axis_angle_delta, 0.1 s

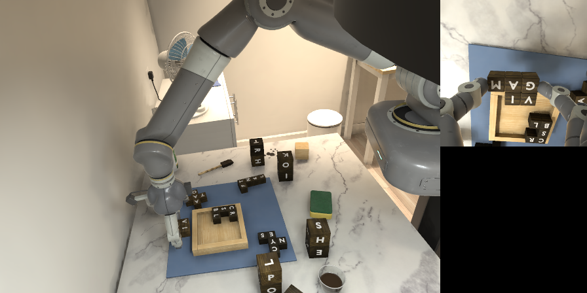R 670 142 92, 2 -2 -100, 33 -95 2, 72, tips 0 -49 176, 30 108 169, 0 46 178, -30 110 169. Camera 367 671 721, 22 -81 -54, -98 -18 -12

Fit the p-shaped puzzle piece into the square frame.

position: -2.1 -3.7 0.5; rotation: -0.10 0.12 -0.99 2.1; gripper: 5.7; thumb: 0.0 0.4 0.0; index: 0.0 -0.2 0.1; middle: 0.0 -0.7 -0.1; ring: 0.0 -0.1 0.1
